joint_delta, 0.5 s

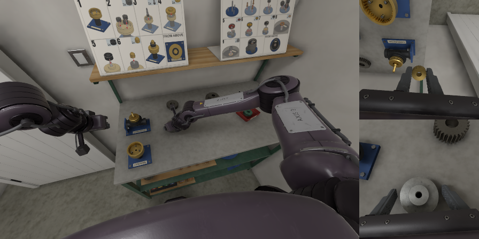R joints 87 29 -117 96 -35 -30 -51, 572 -59 889, 54 18 -82, 31 -95 0, 92. L joints 121 65 -117 129 -69 -17 150, 488 245 1080, 52 1 -85, 1 100 2, 28. Torso joints 792. Base. Head -12 51. Camera 131 -15 1497, 61 -13 -78, -21 -98 0

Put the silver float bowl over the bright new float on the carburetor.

R494498496495509498496469 L500500500500500500500488 B500500500 E500500
